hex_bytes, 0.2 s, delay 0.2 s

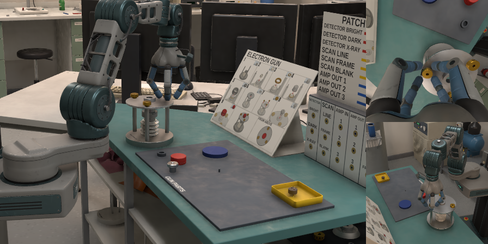R -42 468 1870, 0 100 0, -100 0 1, 36, tips 0 -28 158, 27 0 157, 0 28 157, -28 0 157. Base. Camera 625, 0 29 96, 100 -2 0

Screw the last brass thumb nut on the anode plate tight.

8068017FE8057E9657C61800800800800800800800800800800800800800800800
